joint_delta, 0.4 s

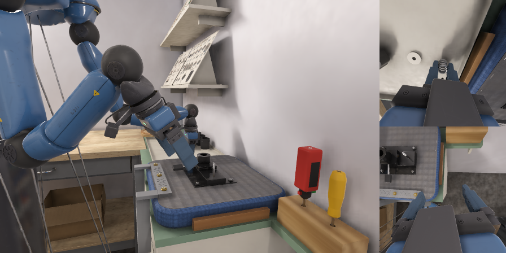R joints 19 2 129 22 -106 -33, 482 -265 220, 47 23 -85, 44 -90 0, 94. L joints 13 17 82 0 -98 0, 526 320 36, 0 0 -100, 23 -97 0, 24. Torso joints 804. Base. Camera 491 -733 368, 3 98 -17, 100 -3 1

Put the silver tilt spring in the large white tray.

L502498502504504499513 B500500500
